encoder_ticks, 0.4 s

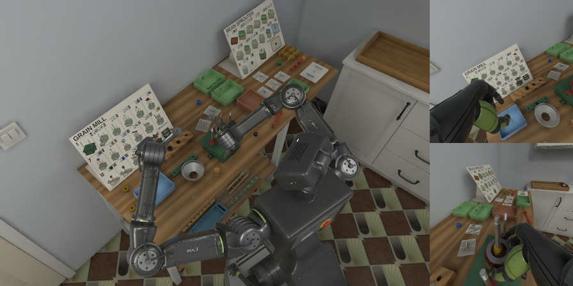R joints 115 2 -116 98 -105 96 1, 523 -21 135, 56 12 -82, 21 -98 0, 43, tips 14 7 125, 15 85 125, 7 45 63, -10 43 56, -22 42 51. L joints 141 72 -105 109 97 -82 53, 440 312 320, 4 -25 -97, -99 -17 0, 14, tips 16 -27 124, 15 -67 125, 6 -43 74, -10 -40 66, -22 -39 59. Torso joints 337. Base. Camera -218 490 1287, 49 -31 -81, -55 -83 -1
3360,2069,728,3158,857,3136,2063,43,14,7,125,15,85,125,7,45,63,-10,43,56,-22,42,51,3649,2863,859,3287,3150,1114,2650,14,16,-27,124,15,-67,125,6,-43,74,-10,-40,66,-22,-39,59,337,0,0,2048

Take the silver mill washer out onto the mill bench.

3341,2064,715,3161,843,3129,2081,28,17,35,122,17,57,121,7,45,63,-10,43,56,-21,41,51,3649,2863,859,3287,3150,1113,2650,13,15,-27,124,15,-67,125,6,-43,74,-10,-41,65,-21,-39,59,337,0,0,2048
